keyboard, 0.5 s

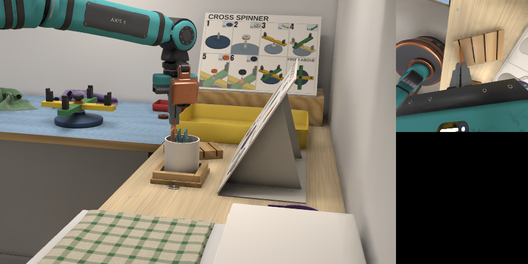R -54 319 1414, 0 100 0, 96 1 29, 1. Camera 422, 1 24 97, 100 -3 0

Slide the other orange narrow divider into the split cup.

> r34 w1 x1
